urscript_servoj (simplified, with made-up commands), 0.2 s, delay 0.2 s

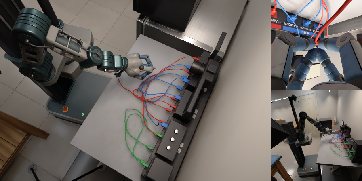R joints 89 -99 14 127 -18 -11 -62, 539 15 164, 68 42 -60, -1 82 57, 6, tips 0 -17 155, 16 0 156, 0 8 152, -8 0 152. Torso joints 559. Base. Camera 588 -470 1035, -9 37 -93, 96 27 2
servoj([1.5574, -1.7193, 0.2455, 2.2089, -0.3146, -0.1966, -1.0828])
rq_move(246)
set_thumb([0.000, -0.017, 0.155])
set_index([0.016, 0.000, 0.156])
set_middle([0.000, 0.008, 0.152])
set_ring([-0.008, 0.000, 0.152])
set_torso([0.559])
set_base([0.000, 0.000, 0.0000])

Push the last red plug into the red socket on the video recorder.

servoj([1.6391, -1.6321, 0.2000, 2.2591, -0.2548, -0.2084, -1.0322])
rq_move(255)
set_thumb([0.000, 0.013, 0.135])
set_index([-0.028, -0.001, 0.116])
set_middle([0.000, -0.025, 0.120])
set_ring([0.025, 0.000, 0.120])
